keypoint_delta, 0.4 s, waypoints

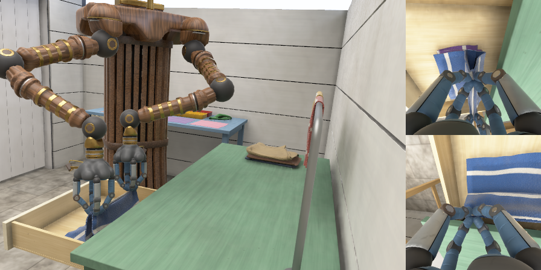R -338 520 1020, 7 98 -20, 91 3 42, 10, tips 0 -15 177, 13 -3 176, -3 14 177, -14 3 178. L -263 521 1235, 7 97 -21, 91 3 42, 4, tips 0 15 177, 14 -4 176, 0 -9 174, -9 2 174. Base. Camera 1343, 2 22 98, 100 -7 0

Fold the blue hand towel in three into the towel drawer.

R477516508523499500505496492t500507496i490503494m503489494r512498493 L483515506498500499506501502t500493496i490504495m500505497r505498497 B500500500
